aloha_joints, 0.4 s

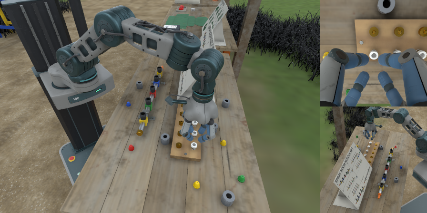R joints -14 -10 49 60 0 71 -64, 681 243 102, 0 0 -100, 5 100 0, 31, tips 0 -25 157, 25 0 157, 0 25 157, -25 0 157. Torso joints 586. Base. Camera 943 -108 588, -61 46 -65, 61 79 -2
[-0.243, -0.172, 0.850, 1.054, -0.001, 1.238, -1.110, 0.19, 0.000, -0.025, 0.157, 0.025, 0.000, 0.157, 0.000, 0.025, 0.157, -0.025, 0.000, 0.157, 0.586, 0.000, 0.000, 0.000]

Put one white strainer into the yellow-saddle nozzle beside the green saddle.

[-0.239, -0.178, 0.882, 1.086, 0.000, 1.174, -1.108, 0.20, 0.000, -0.025, 0.157, 0.026, 0.000, 0.157, 0.000, 0.026, 0.157, -0.026, 0.000, 0.157, 0.586, 0.000, 0.000, 0.000]
